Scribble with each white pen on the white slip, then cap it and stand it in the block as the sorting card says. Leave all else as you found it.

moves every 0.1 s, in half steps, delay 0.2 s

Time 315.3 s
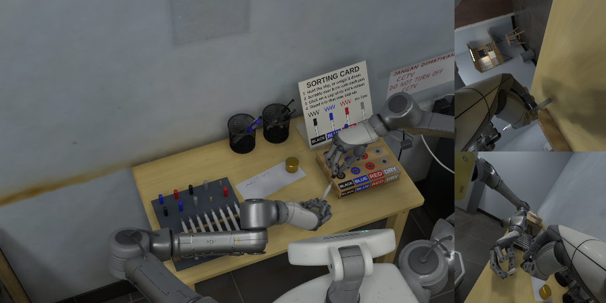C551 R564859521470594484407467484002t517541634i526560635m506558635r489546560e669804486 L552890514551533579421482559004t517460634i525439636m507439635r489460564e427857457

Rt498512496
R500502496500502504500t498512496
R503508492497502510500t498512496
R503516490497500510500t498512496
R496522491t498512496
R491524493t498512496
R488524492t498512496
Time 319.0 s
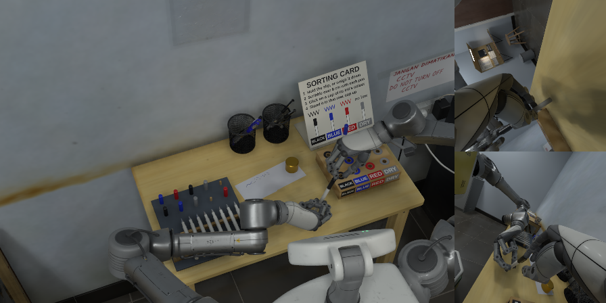C551 R566866522467593485407465486015t516534634i525564634m507567635r489544571e671807486 L552890514551533579421482559004t517460634i525439636m507439635r489460564e427857457

Ri502511504
Ri502515506
Ri503517506
Ri503519507
R499510496i504521507
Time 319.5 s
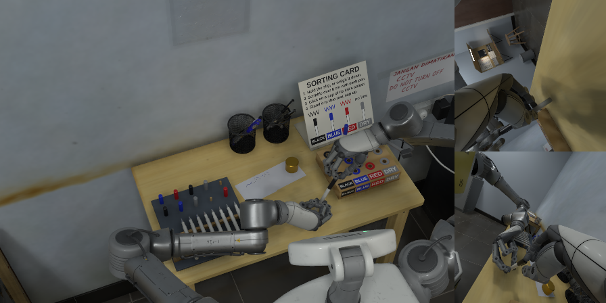C551 R564866521467593485408465486012t516534634i524557631m507567635r489544571e670808487 L552890514551533579421482559004t517460634i525439636m507439635r489460564e427857458

R508500499i504523507
R510496498i503522505
R506492498
R497488493i501508501
R486486486i499494499
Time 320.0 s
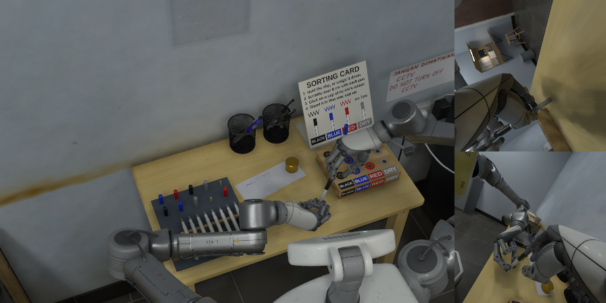C551 R566865522467593484407465486022t516535634i527578638m507567635r489544571e671807485 L552890513551533579421482559004t517460634i525439636m507440635r489460564e427857457

R478494483i498487498
R480508487i498487497
R485520491i499492498
R488528492
R491524493
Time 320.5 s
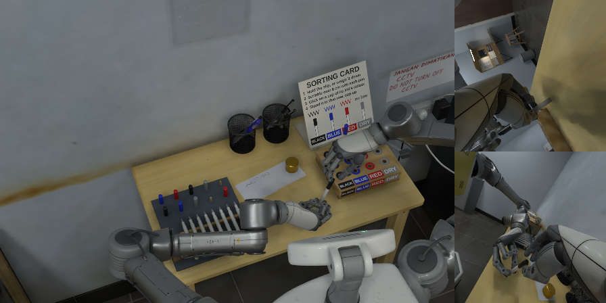C551 R563865519468593485407465486018t516534634i526569636m507567635r489544571e670807486 L552890514551533579421482559004t517460634i525439636m507439635r489460564e427857457

hold
R499500496
hold
hold
Rt500501500i500497500m500497500 Lt503485494i499508497m499506497
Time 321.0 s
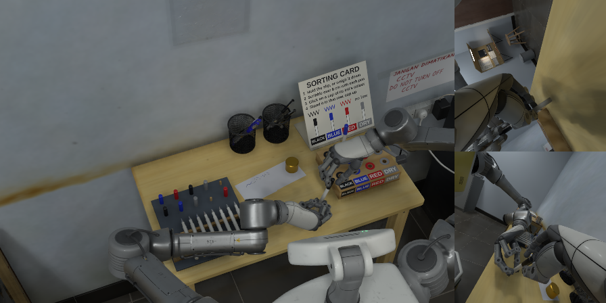C551 R561869519467593485407465486017t516534634i526567635m507567635r489544571e669808488 L552890514551533579421482559004t517460634i525439636m507439635r489460564e427857457

Rt500503500i500495500m500496500 Lt500501500i500501500m500501500
Ri500495500m500495500 Li500499500m500499500
Rt500503500i500495500m500495500
Rt500503500i500495500m500495500 Lt500499500i500498500m500499500
Rt500503500i500495500m500495500 Lt500500499m500499500
Rt501503500i500494500m500495500 Lt499504500i500495500m500495500
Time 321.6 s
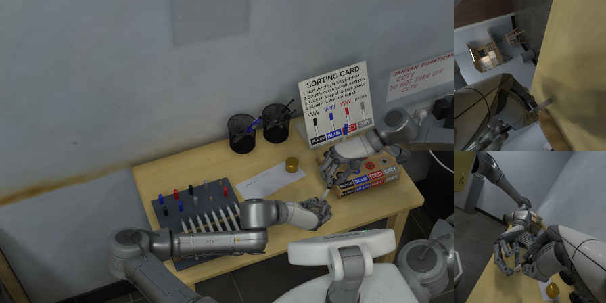C551 R561869519467593485407465486009t516537634i526562635m507562635r489544571e670808488 L552890514551533579421482559008t516462634i525438636m507438636r489460564e427857457

Rt500502499i499498499m500499499 Lt499506499i500495499m500494499r500498504
Rt501508497i499496498m500498498r500500498 Lt499504500
Rt501515495i498495497m500496497r500500497 Li500498500m500498500r500498504
Rt501516495i498493497m500494497r500500497 Lr500498504
Rt501514495r500500497 Lm499501500
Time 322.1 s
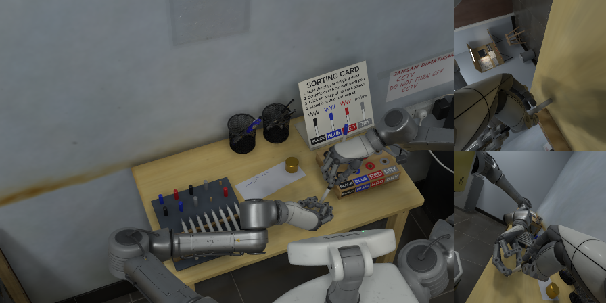C551 R561869519467593485407465486004t517538634i526558636m507558635r489544571e670808488 L552890514551533579421482559019t516467634i525433635m507432635r489459567e427857457

Rt501513496i498492497r500500497 L494492490
Rt501513496r500500497 L483480474
R503492503t501513496r500500497 L466468469490494497500
R513480512t501513495r500501497 L446462472472484494500
R513462516501502493500t501513495r500501497 L427458480454474493500
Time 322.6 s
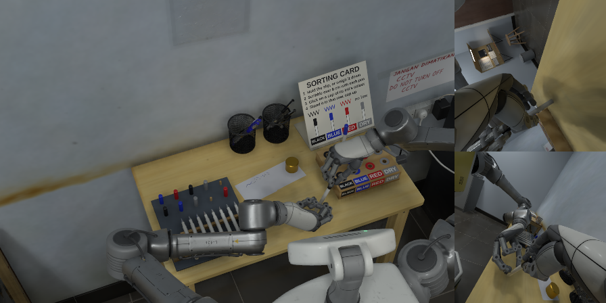C551 R561869519467593485407465486002t517540634i526558635m507558635r489544566e670808488 L551888511551533579421482559019t516467634i525432635m506432635r489457571e425856456

R506444515508508482500t501513495r500501497e491464495 L413456488440466490500
R492430512513516467500t501513496r500501498e476438499 L399460489435462488500
R477422512517522452500t501513496e455422512 L386470485435462488500
R473434528517522457500t501513496r499502499 L385482482442468489500
R482460557511514474500t501513496 L395494480454474493500e474366435
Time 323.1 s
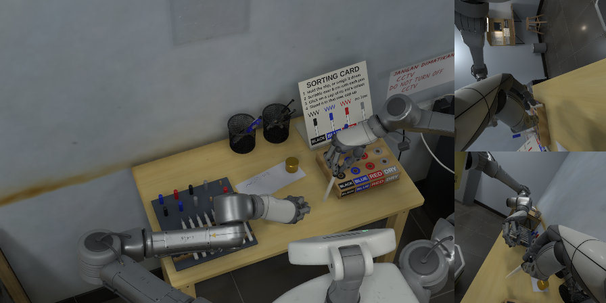C551 R564859523478597491403478490002t517540633i526558635m507558635r489545561e668801486 L530879506537562570408510539019t516467634i525432635m506432635r489457571e411839444

R493484574504506490500t501513495 L406502482464478495500e480422439
R497494590t501513495 L405508478464480495500e466496427
R496496603501500497500t501513495 L389512469459478495500e458532411
R498496607t501513496 L371514464457478494500e463530407
R507502597t500513496 L367514463456478492500e470518411
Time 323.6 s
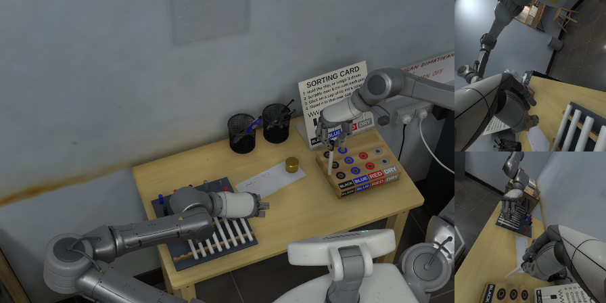C551 R561849539499600499400499500002t517541633i526559635m507558635r488547560e656792493 L502879501528583547404528508019t516467634i525432635m506432635r489457571e401817425

R515512569t500513496 L374514465456478492500e481506426
R513522538t500513495 L381516468458478493500e488504444
R508522514t500513495 L406520475466482496500e493502462
R503514503t500513495 L442530485480490497500e497508488
Rt500513496 L474530493489496500500
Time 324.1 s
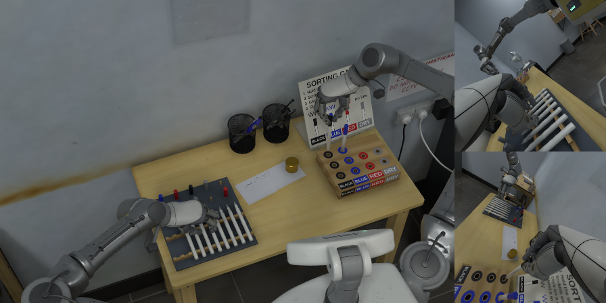C551 R562852561500600499400500500002t517540634i526558635m507558635r488547560e646795502 L469883490528594519408533476019t516467634i525432635m506432635r489457571e394821402

Rt500513496 L490518497
Rt500513496 L497506499498500501500
Rt500513495 L499500498
Rt500513495
Rt500513495
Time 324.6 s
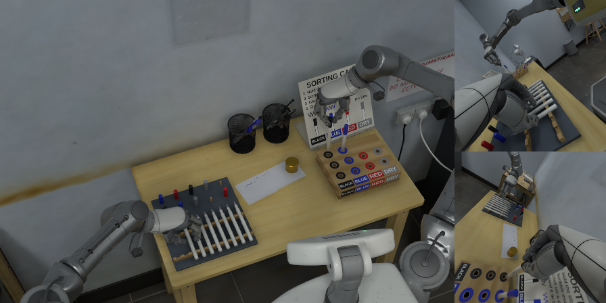C551 R563854561500600500400500500002t517540634i526558635m507558635r488547560e646796503 L461889488529595511410531468019t516467634i525432635m506432635r489457571e394823400

Rt500513496
Rt500513496
Rt500513496
Rt500513495
Rt500513495
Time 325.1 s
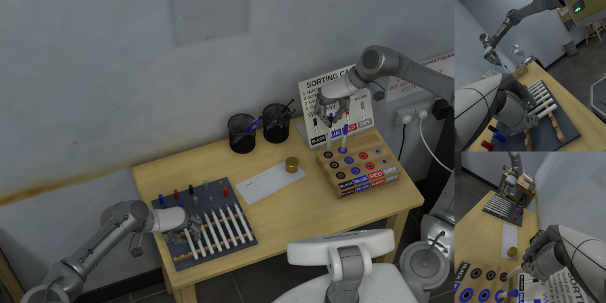C551 R563854561500600500400500500002t517540634i526558635m507558635r488547560e647796503 L461889488529595511410531468019t516467634i525432635m506432635r489457571e394823400

R502498499t500513495
Rt500513496
Rt500513496
R501498497t500513496
Rt500513495m499494497
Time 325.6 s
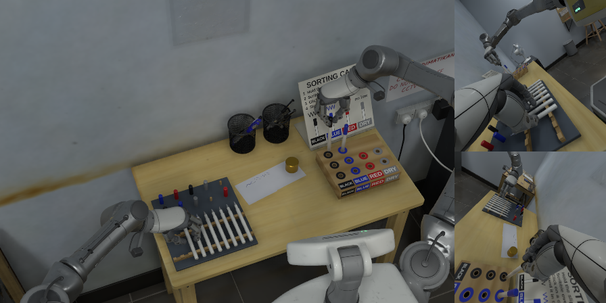C551 R563854561500600500400500500002t517540633i526559635m507558635r488547560e647796503 L461889488529595511410531468019t516467634i525432635m506432635r489457571e394823400

R500498496t500513495 L499500498i500502500m500501500
R498500490t500513495 L499512498500498500500i500501500m500499500
R498502484t500512496 L500522496500496500500t500493499i500504499m500503499r500500499
R499504487t500512496 L500526496t500500501i500501500m500501500r500499500
R500504494t500512496 L499522498t500500501m500499500r500500501
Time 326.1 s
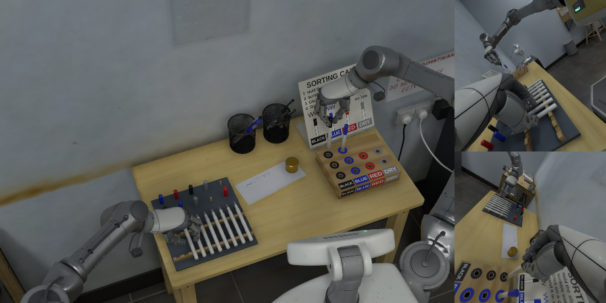C551 R563854561500600500400500500002t517541633i526559636m507558635r488547560e647796503 L461890488529595511410531468018t516467634i525433636m506432635r489457571e394823400

R499504498t500513496 L500516500t500491498i499505499m500504499r500500499
R499504498t500513496 L501512497t500499500i501500500m500500501r500501500
R501502497t500513496 L501508497i500499500m500501501
R501502497t500513496 L501506497r500500501
R501502497t500513496 Li500499500
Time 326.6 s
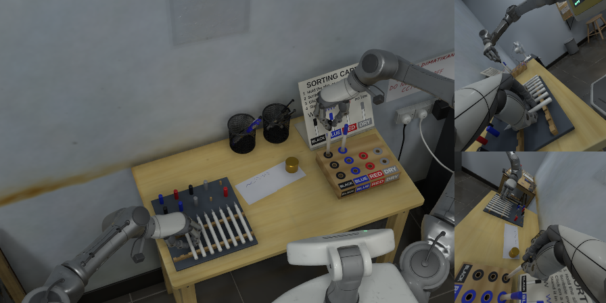C551 R562855559500600500400500500002t517541634i526559635m507558635r488547560e647796502 L461895488529595511411531467008t517460633i525436635m506435634r489457571e394826400

R499504498t500513496 Lt499505501
R500504500t500513495 Lt499506501m501500500
R499506498t499513495 Lt499507502
R501506497t499513495 Lt499508502i500501500
R501506497t499512496 Lt498509502m500499500
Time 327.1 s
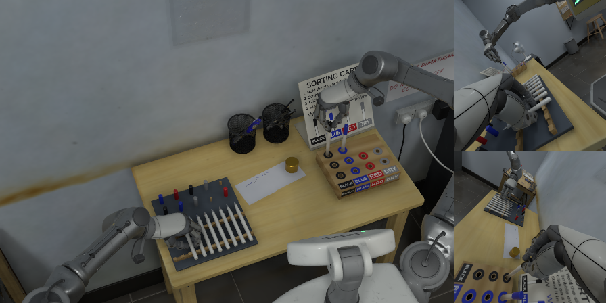C551 R562856559500600500400500500002t517541634i526559635m507558635r488547560e647797502 L461896488529595511411531467010t517461633i526434635m507434635r489457572e394826401

Rt499512496
Rt499512496m500495498 Lt498510502
Rt499513496 L499506498
Rt499513496 Lt498511502
R499498498t499513496 Lt498512503m500499501
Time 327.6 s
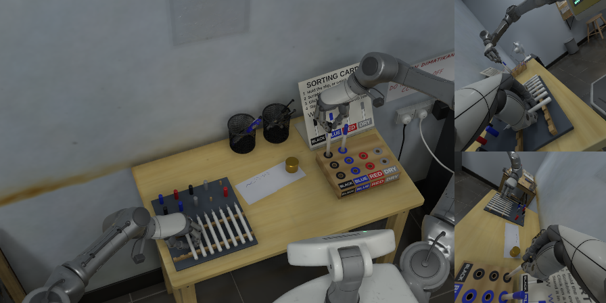C551 R562858559500600500400500500002t517541634i526559635m507558635r488547560e648797503 L461896488529595511411531467010t517461633i526435635m507435635r489457572e394826401

R502500499501500502500t499513495m499494497 Lt499504502i500503500m500502501
R504504500499500503500t499513495 Lt500500501i500505500m500504500
R505506502498500505500t499513495 Lt500498501i500503500m500506500
R505506502498500505500t499512496 Lt500498500i500500499m500501499
R505508502497500503500t499512496 Lt500502500i499503499m499502499
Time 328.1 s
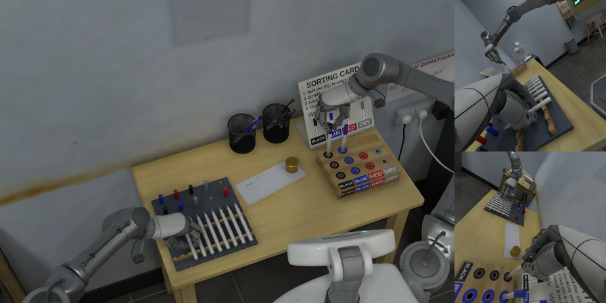C551 R563859559499600499400499500001t517541634i526559636m506558635r488547560e648798503 L461896488529595511411531467008t517460634i526436636m507435636r489457572e394826401

R504510500499500503500t499512496m500495498 Lt500492497i498509498m499507497r500500498
R502512499t499512496 Lt502481492i497515495m499514494r500500497
R502514499t499512496 Lt503473488i497518493m499517492r500500497
R499516498t499512496 Lt503473488r500500497
R499516498t499512496 Lt502474488r500500497
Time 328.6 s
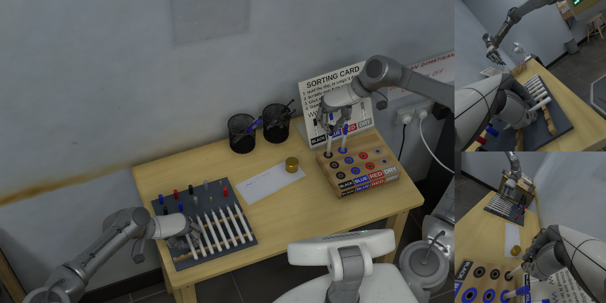C551 R564862560496600498400496500002t517541634i526559636m507558635r488547560e649800503 L461896488529595511411531467005t517458633i525437636m507437636r489457569e394826401

R499512498t498512496 L501492497t502474488r500500497
Rt498512496 L502472499t502474488r500500497
Rt498512496 L520454511495496498500t502473488r500499497
Rt498512496 L551452529487492494500t503473487i496515494m499514493r500499497e511482548
Rt498512495 L580458550481490490500t503472487r500499497e518486583
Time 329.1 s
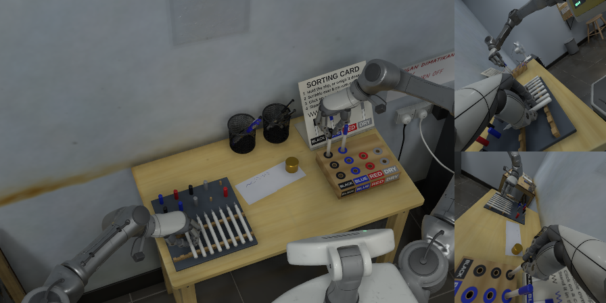C551 R564865560496600498400496500002t517541634i526559636m507558635r488547560e649802503 L461893488529595511411531466004t517458633i526438635m507438635r489457565e394825400

Rt498512495 L600466565476488488500t503472487r500499498e527492605
Rt498512496 L607470573474486489500t502473487r500499498e538488616
Rt498512496 L610472574474484489500t502473487r500498499e546490615
Rt498512496 L608470575476482488500t502473487e556486613
Rt498513496 L608470575475482486500t502473487e563488608
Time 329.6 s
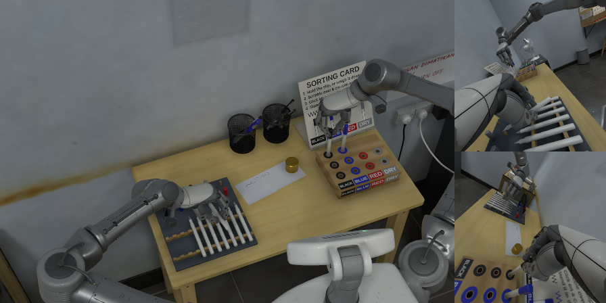C551 R564865560496600498400496500002t517540633i526558635m507558635r488547560e649802503 L484883503537593494418530451004t517458633i525438635m507438635r489455561e399821421

Rt498513496 L606472576475484486500t502473487e570492605
R499498498498500501500t498513496 L605474578475484486500t502473487e577494600
Rt498512496 L603474579475484486500t502473487
Rt498512495 L601478580476482488500t502473487
Rt498512495 L590492574476482488500t502473487e581530577
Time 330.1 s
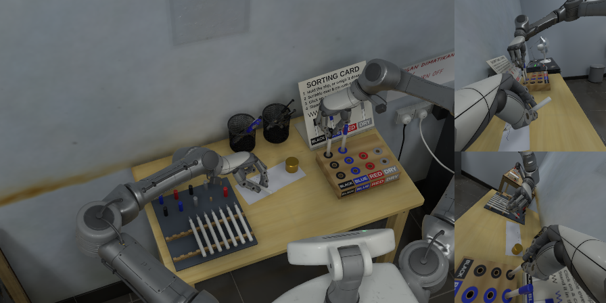C551 R564865560496600497400496500002t517540634i526558635m507558635r488547560e649802503 L513876523549584478429524433004t517458633i525438635m507438635r489453560e417817449

Rt498512495 L571514564476484488500t502473487i498515494e567552559
R499498496t498512496 L547536548478484487500t502473487e552556544
Rt498512496 L525546531483486490500t501473487
Rt498512496 L509538518491490493500t501473487
Rt497512496 L500520506t501473487
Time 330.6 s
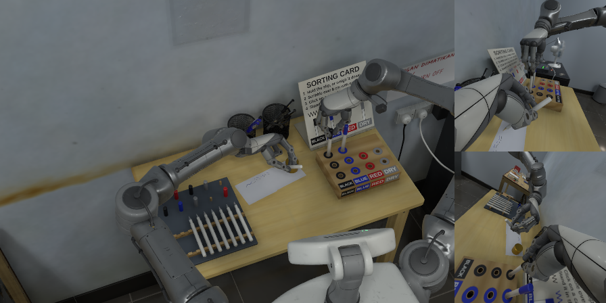C551 R564865560496600497400496500002t517540633i526558635m507558635r488547560e649802503 L533878540561572467441513420004t517458633i526438635m507438635r489453561e436825467

Rt497512496 L499504498t501473487
Rt497512496 Lt501473487
Rt497513496 Lt501473487
Rt497513496 Lt501473487
Rt497513496 Lt501473487
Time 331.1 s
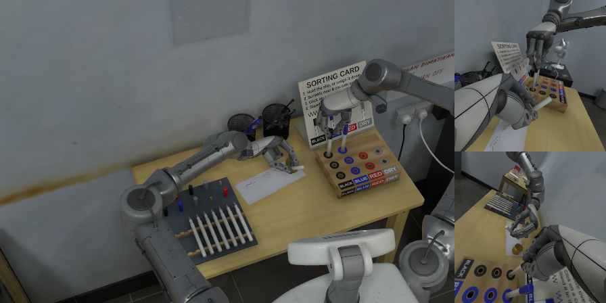C551 R564865560496600497400496500002t517540634i526558635m507558635r488547560e649802503 L534882542563570467444512418004t517458633i526438635m507438635r489453560e438830469

R497498497t497512496 L497498497t501473487
Rt497512495 Lt501473487
Rt497512495 Lt501473487
Rt497512496 Lt501473488
Rt497512496 Lt501473488
Rt497512496 Lr500503502
Rt497512496
Rt497512496 Lr500503502
Rt497512496 Lr500503502
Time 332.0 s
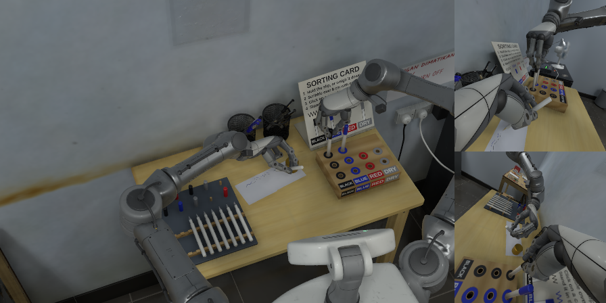C551 R564865560496600497400496500002t517540633i526558635m507558635r488547560e649802503 L533882542563570467444512418004t517459633i526438635m507438635r489454561e437830469

Rt497512496 Lr500503502
Rt497512496 Lr500503502
Rt497512496
Rt497512496
Rt497512496
Rt496512496
Rt496512496
Rt496512496
Rt496512496
Rt497510497i499494498m500496498
Rt499504499i500498499m500498499 L501506497497502499500
Rt500499500i500501500m500501500 L501514497
L501520493
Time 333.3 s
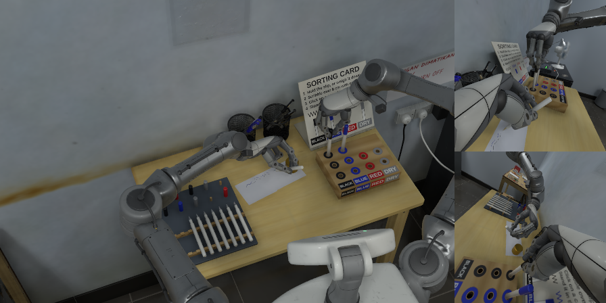C551 R564865560496600497400496500002t517540634i526558635m507558635r488547560e649802503 L533882542563570467444512418004t517459633i526438635m507438635r489460565e437830469

Rt500499500i499501500m500501500 L498518490
Ri500501500m500501500 L494510485
Rt500498500i500503500m500503500 L491502482
Rt499493500i500508500m500509500r500499503 L485500484
Rt498490500i499512499m500513500r501497506 L481500490
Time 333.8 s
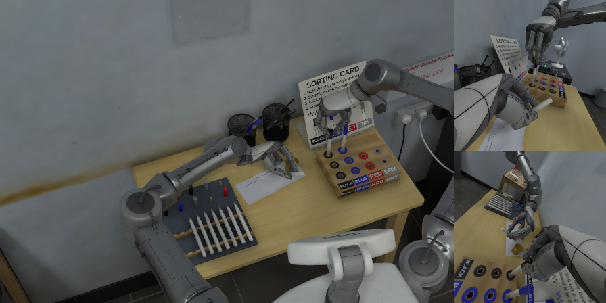C551 R564865560496600497400496500006t517538634i526561636m507560635r488547560e649802503 L533887539563569466443512419004t517459633i526439635m507438635r489460565e437833469

Rt498488500i500513500m500513500r501497507 L480500493
R499496498r501498507 L481498495
R499484498t499497500r500499505 L483498490
R499470496i500501500 L485498484
R499462496r500500502 L488498481
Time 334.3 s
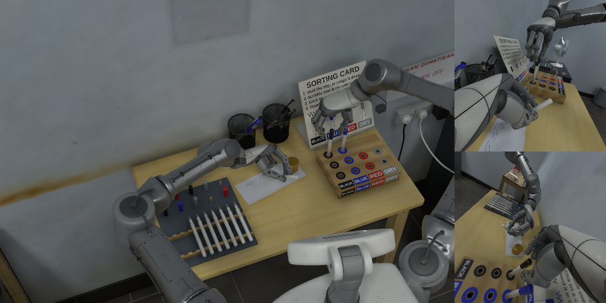C551 R564865560496600497400496500034t514525634i526575635m507575635r490544569e649802503 L529887538563569466443512419004t517459633i526439635m507438635r489460565e433833466

R499460496 L488498481e489498494
R499464498 L485498484e489500494
R499466498 L481498490e489504494
R499478498 L479500496e493508494
L481500495
